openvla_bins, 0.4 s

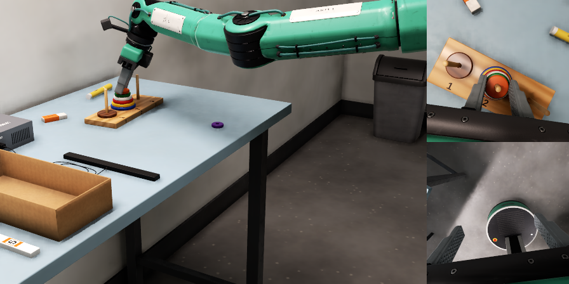R 509 -413 1616, 0 93 36, 96 -9 25, 110. L -239 -145 1598, -38 84 38, 13 -36 92, 35. Camera 510, 0 -93 -36

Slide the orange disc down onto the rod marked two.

128 128 128 128 128 128 255 128 128 128 128 128 128 118
